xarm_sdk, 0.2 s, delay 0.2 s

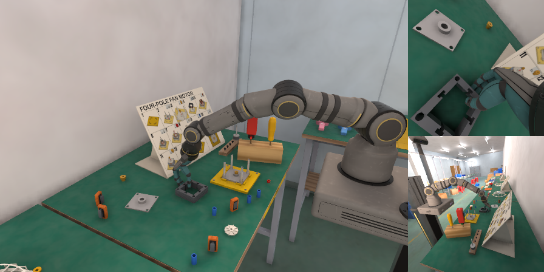R 607 150 16, -34 5 -94, 93 -11 -35, 19, tips 13 24 104, 18 55 105, 4 55 105. Base. Camera 150 857 577, 44 -81 -40, -88 -48 1
arm.set_servo_cartesian([606.7, 149.6, 16.4, -159.8, -0.4, 83.3])
arm.set_gripper_position(201)
arm.move_thumb(12.8, 23.7, 104.3)
arm.move_index(17.7, 55.3, 104.7)
arm.move_middle(3.8, 55.4, 105.0)
base.move(0.0, 0.0, 0.0)

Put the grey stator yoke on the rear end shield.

arm.set_servo_cartesian([606.3, 149.8, 16.0, -159.7, -0.4, 83.3])
arm.set_gripper_position(80)
arm.move_thumb(12.9, 30.3, 104.3)
arm.move_index(17.7, 51.0, 104.7)
arm.move_middle(3.3, 50.5, 105.0)
